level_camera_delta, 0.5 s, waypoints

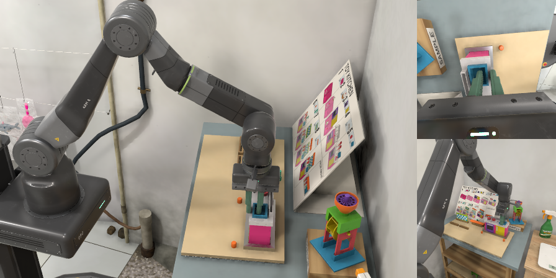R 116 970 1060, 0 100 0, -99 0 10, 14. Base. Camera 1090, 0 58 81, 100 0 0

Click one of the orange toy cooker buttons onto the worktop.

R499475500499496500512
